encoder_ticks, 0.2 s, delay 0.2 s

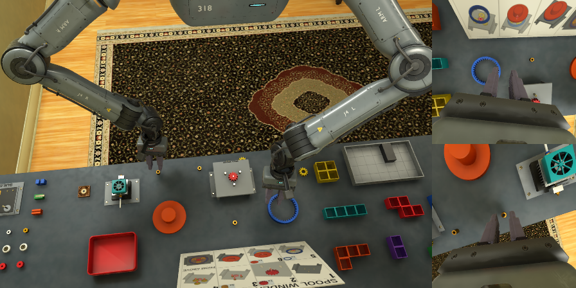R joints 44 60 -110 115 -14 -54 -60, 285 -275 862, 32 -5 -94, -18 -98 0, 25. L joints 82 23 -126 98 -41 -30 -34, 474 103 944, 34 -8 -94, -22 -97 0, 26. Torso joints 688. Base. Camera 768 -125 1942, -45 6 -89, 10 99 1
2546,2731,799,3352,1893,1432,1367,25,2984,2312,619,3168,1580,1709,1664,26,688,0,0,2048

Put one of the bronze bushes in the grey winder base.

2543,2721,796,3335,1903,1439,1361,25,2979,2356,640,3153,1601,1724,1576,26,687,0,0,2048
